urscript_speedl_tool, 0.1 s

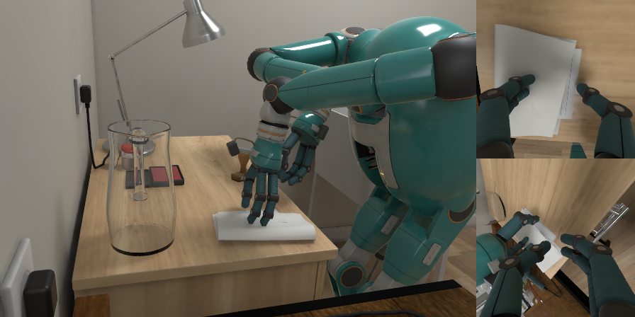R 120 306 841, -41 81 -41, 57 58 58, 14, tips 0 -16 146, 12 16 147, -12 15 146. L 44 349 751, -19 98 -11, -26 6 97, 70, tips 0 42 145, 12 -40 147, -12 -50 145. Camera 372, 1 31 95, 100 -5 0

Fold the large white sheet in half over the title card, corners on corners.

speedl(in_tool([0.000, 0.000, 0.000, 0.00, 0.00, 0.00]), a=5) # right
rq_move(226) # right
set_thumb([0.000, 0.000, 0.000]) # right
set_index([0.000, 0.000, 0.000]) # right
set_middle([0.000, 0.000, 0.000]) # right
speedl(in_tool([0.004, 0.014, -0.004, -0.18, -0.16, 0.00]), a=5) # left
rq_move(123) # left
set_thumb([0.000, 0.000, 0.000]) # left
set_index([0.000, 0.000, 0.000]) # left
set_middle([0.000, 0.026, 0.002]) # left
